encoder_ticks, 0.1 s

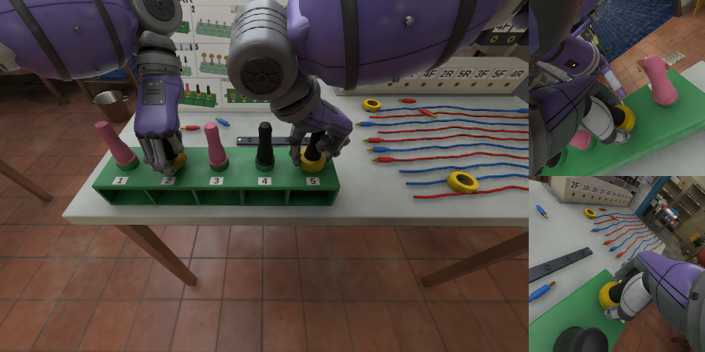R joints 150 19 -112 110 93 -104 155, 479 -92 892, 1 0 -100, 33 -94 0, 44, tips 15 16 124, 24 75 125, 6 75 125, -10 43 56. L joints 134 35 -100 81 126 -111 -129, 479 178 891, 1 -1 -100, 100 3 1, 44, tips 17 -17 125, 24 -76 125, 6 -75 125, -10 -43 56. Torso joints 291. Base. Head 0 50. Camera 198 0 1167, 64 0 -77, 0 -100 0
3754,2260,772,3298,3103,867,3813,44,15,16,124,24,75,125,6,75,125,-10,43,56,3578,2448,913,2968,3485,780,581,44,17,-17,125,24,-76,125,6,-75,125,-10,-43,56,291,0,0,2048,2048,2618

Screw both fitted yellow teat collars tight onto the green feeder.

3754,2262,771,3299,3102,867,3812,29,15,24,123,24,70,125,6,71,124,-10,44,55,3582,2445,905,2970,3488,780,584,29,17,-26,124,23,-72,125,6,-71,124,-10,-43,56,291,0,0,2048,2048,2618
